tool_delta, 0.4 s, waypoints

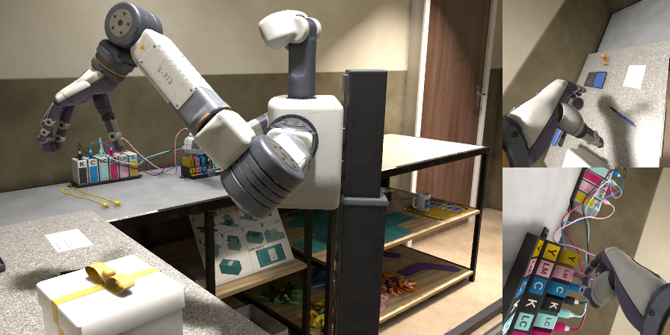R -234 349 1888, -6 23 97, -99 -15 -3, 0, tips 17 39 106, 19 54 109, 7 45 62, -11 43 56, -22 42 51. L -291 143 818, 0 100 0, 99 0 -11, 96, tips 15 12 123, 21 -106 124, 4 -106 125, -13 -107 122, -28 -104 102. Base. Camera 458, 0 22 98, 100 0 0

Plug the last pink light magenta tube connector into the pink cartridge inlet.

R500500497500500500508t501490501i499511499m499497510r500498509l501498505 L499500500 B500500500
